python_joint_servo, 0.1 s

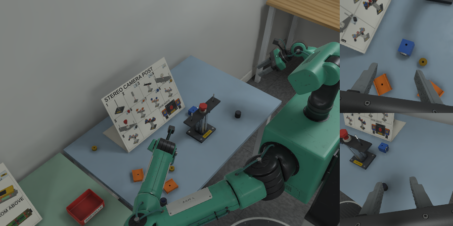R joints -29 60 35 122 -91 62 -27, 472 -444 257, 59 45 -67, 61 -79 0, 48. L joints 64 61 -84 122 -126 51 -11, 549 207 162, 45 -35 -82, -89 -27 -38, 67. Torso joints 718. Base. Camera -154 943 1444, 46 -53 -71, -75 -66 0
right.servo_j([-0.500, 1.049, 0.611, 2.134, -1.584, 1.077, -0.468])
right.gripper.move(0.048)
left.servo_j([1.121, 1.073, -1.466, 2.126, -2.205, 0.884, -0.186])
left.gripper.move(0.067)
torso.move(0.718)
base.move(0.000, 0.000, 0.000)

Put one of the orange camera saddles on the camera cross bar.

right.servo_j([-0.499, 1.050, 0.609, 2.134, -1.585, 1.076, -0.467])
left.servo_j([0.995, 1.154, -1.421, 2.060, -2.242, 0.679, -0.030])
